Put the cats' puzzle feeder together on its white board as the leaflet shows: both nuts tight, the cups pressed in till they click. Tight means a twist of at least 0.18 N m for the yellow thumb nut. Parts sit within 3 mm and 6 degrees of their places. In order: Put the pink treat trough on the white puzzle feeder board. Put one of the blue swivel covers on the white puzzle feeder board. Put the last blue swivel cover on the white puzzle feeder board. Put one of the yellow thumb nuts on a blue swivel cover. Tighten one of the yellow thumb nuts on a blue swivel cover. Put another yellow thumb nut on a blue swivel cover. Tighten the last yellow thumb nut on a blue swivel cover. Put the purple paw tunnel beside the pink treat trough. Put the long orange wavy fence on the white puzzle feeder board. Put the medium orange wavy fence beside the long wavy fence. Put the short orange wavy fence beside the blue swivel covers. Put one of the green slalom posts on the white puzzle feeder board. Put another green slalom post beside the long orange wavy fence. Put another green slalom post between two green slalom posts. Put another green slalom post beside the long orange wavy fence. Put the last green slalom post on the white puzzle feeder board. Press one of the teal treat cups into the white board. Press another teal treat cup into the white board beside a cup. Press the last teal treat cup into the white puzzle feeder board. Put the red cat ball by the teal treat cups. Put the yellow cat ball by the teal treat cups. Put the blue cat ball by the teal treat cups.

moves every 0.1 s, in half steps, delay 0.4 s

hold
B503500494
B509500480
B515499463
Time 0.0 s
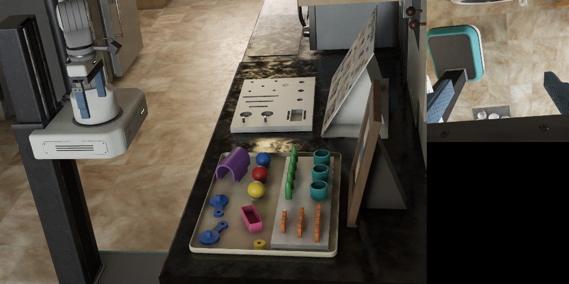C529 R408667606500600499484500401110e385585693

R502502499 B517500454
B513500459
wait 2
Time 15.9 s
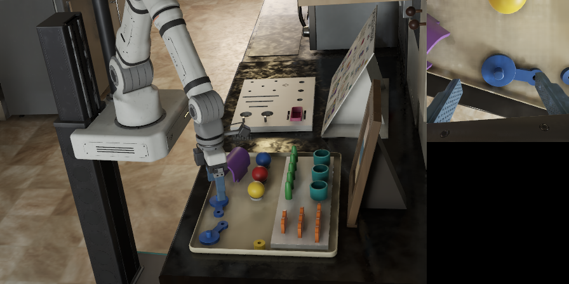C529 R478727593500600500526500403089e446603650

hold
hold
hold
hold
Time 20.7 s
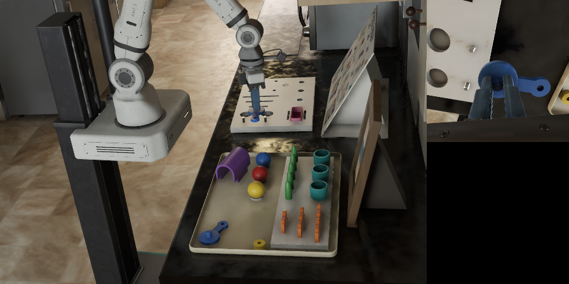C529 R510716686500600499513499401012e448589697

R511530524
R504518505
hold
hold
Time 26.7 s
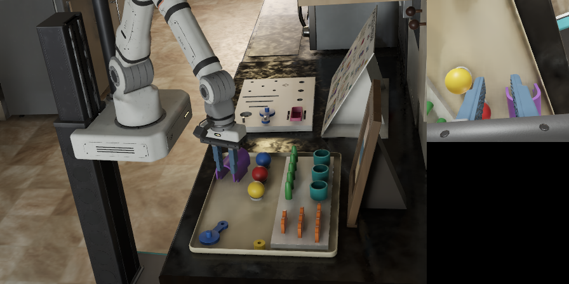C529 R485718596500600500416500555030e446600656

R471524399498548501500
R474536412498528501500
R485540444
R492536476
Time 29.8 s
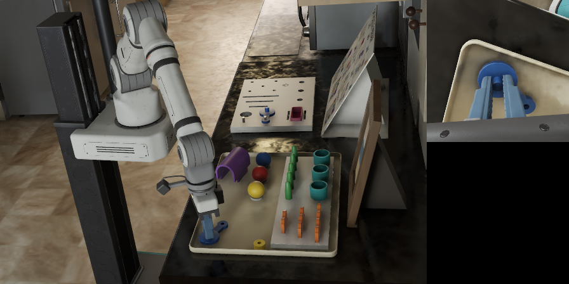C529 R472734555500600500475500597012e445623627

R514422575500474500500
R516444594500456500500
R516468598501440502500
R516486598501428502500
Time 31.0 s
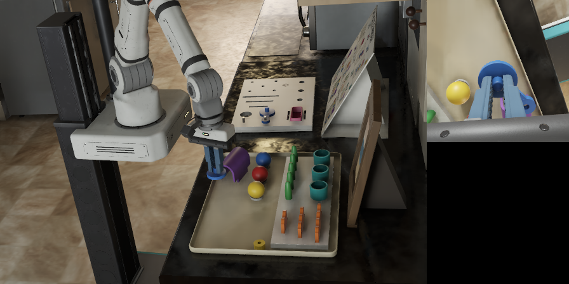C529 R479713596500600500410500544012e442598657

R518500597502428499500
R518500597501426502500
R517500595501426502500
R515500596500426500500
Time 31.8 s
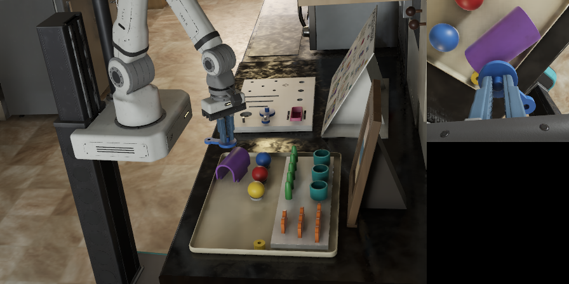C529 R487714638500600499421499439012e439588681

R517500595502426499500
R518500597500426500500
R518500597500426500500
R518500597503426500500
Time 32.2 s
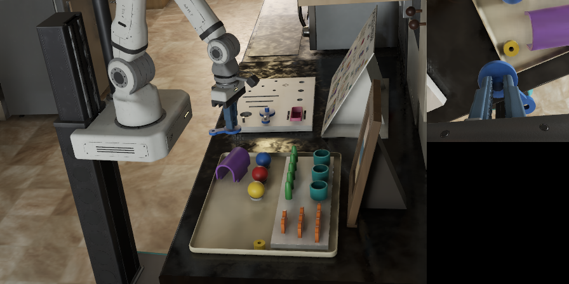C529 R490714657500600499461499408012e437586689

R520500596503428500500
R518504597503428500500
R519508601502428499500
R519516601502438499500
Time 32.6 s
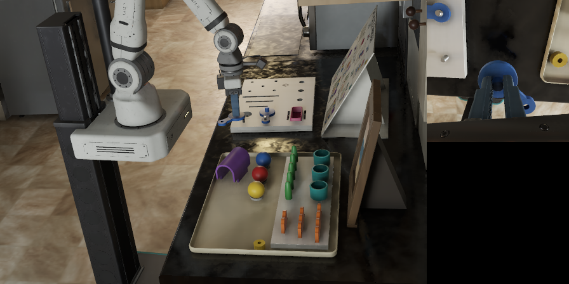C529 R494714677500600499513499401012e436585696

R520530596500458500500
R515538574501476502500
R510540540
R502528513
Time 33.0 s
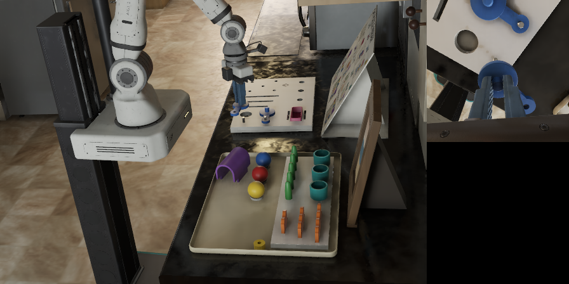C529 R497715694500600499554499416012e437585699

R501514502502502499500
hold
R500500500
hold
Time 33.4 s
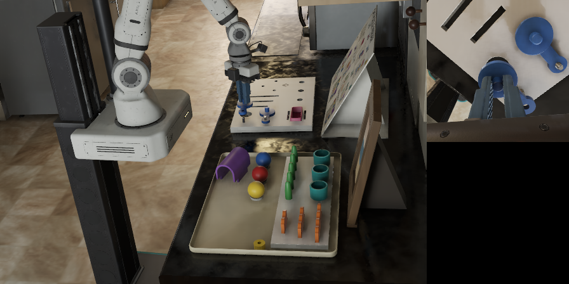C529 R500723707499600499566500425012e447588704

hold
R500502500
R499506498
R499510498500498500500
R499512498
R500512500
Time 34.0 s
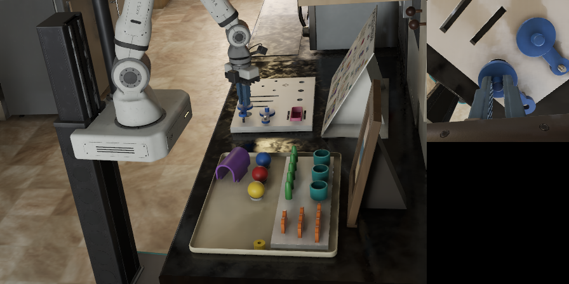C529 R500724707500600500566500425012e447588704

R500512500
R500512500
R500512500
R500510500
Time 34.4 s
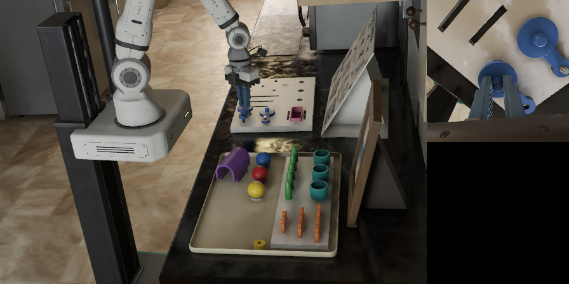C529 R499726707500600500567500426012e449589704

R500510500
R500512500
hold
hold
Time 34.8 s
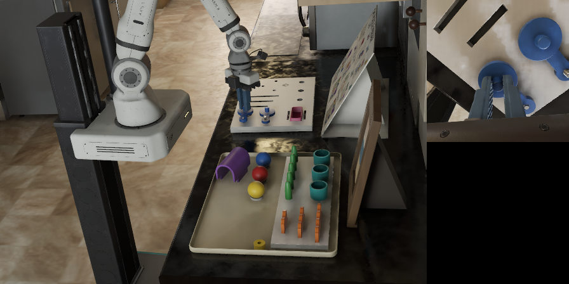C529 R499728707500600500567500426012e452590704

hold
hold
R500502500500500500529
hold
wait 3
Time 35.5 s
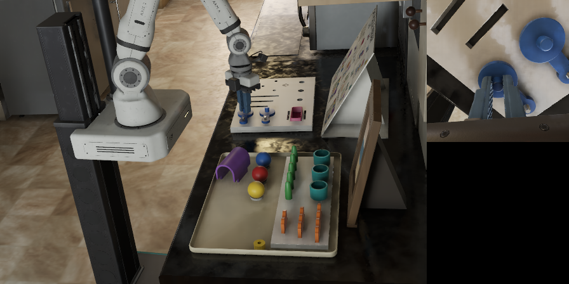C529 R499730707500600500567500426012e454590704

hold
hold
hold
R500492500
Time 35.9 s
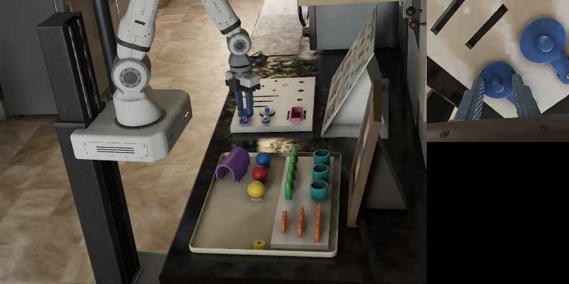C529 R499730707500600500567500426041e454591704

R500480500
R497464490
R492450466500496500500
R490454437500490500500
R487472410500480500500
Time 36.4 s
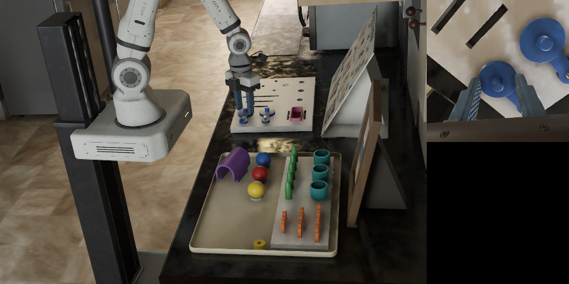C529 R499729707500600500567500426041e453590704

R485494394500474500500
R482504386498470501500
R480508384498470501500
R480508384498470501500
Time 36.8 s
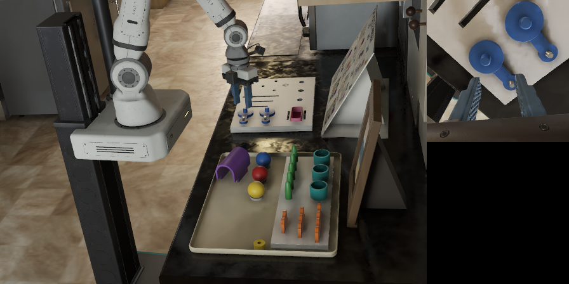C529 R498720696500600500572500430041e443587700

R482510386500470500500
R482510386498470501500
R481516389497472500500
R484524396497476500500
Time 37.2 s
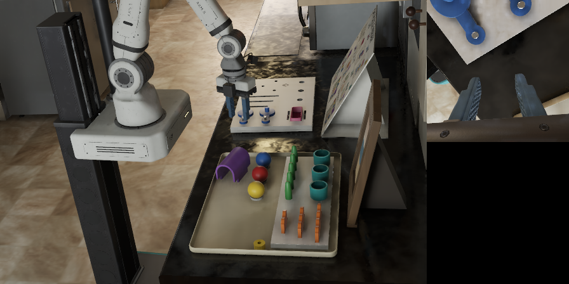C529 R494721673500600500585500447041e443587692

R487532420498484501500
R493534455498492501500
R498528484
hold
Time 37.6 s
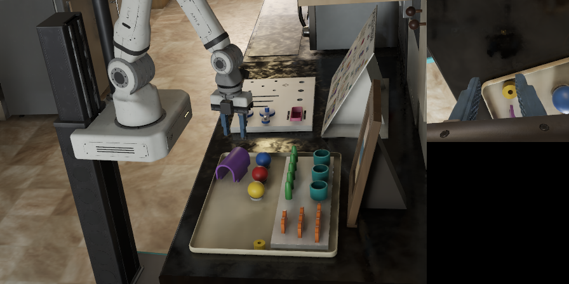C529 R491723653500600500592500462041e445589684

R499504498
hold
hold
R504504499500496500500
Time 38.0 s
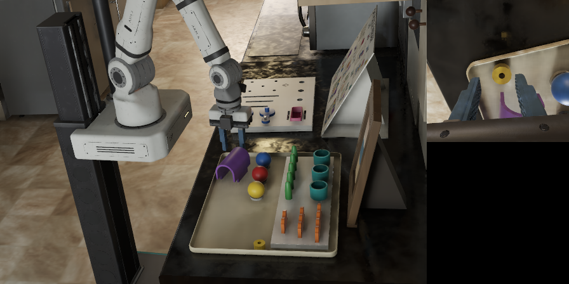C529 R490729645500600500594500467041e449592676

R509510498500494500500
R509518498500492500500
R504524499500492500500
R502526499
R500526500
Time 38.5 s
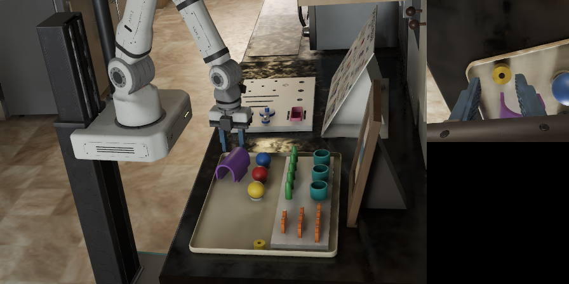C529 R490730645500600499595500468041e450593676

R500518500
hold
hold
hold
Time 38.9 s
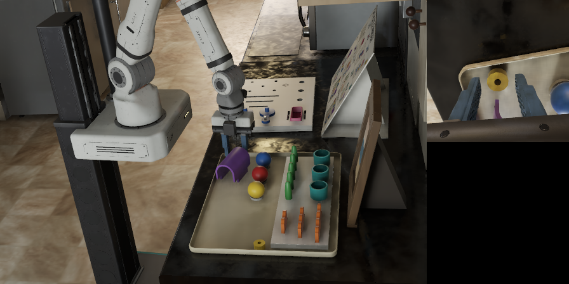C529 R491734644500600499596500472041e454595673

R500500500500500500460
hold
hold
hold
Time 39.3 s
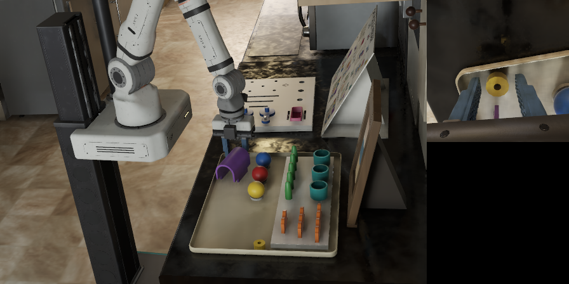C529 R491736644500600499596500472041e455596672

hold
hold
R498492501
R498478501
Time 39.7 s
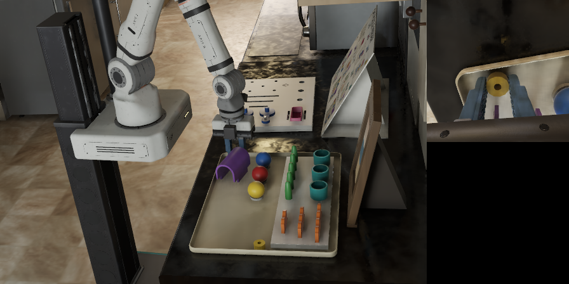C529 R491736644500600499596500472025e456596672

R503460510
R513442528
R527442555500496500500
R541458581500492500500
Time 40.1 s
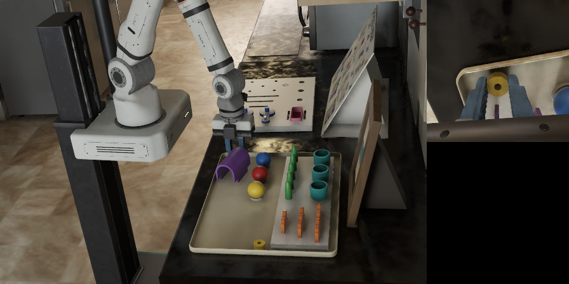C529 R491735644500600499596500472024e454595673

R549474598501492502500
R554482605501492502500
R554486607502490499500
R555488609502490499500
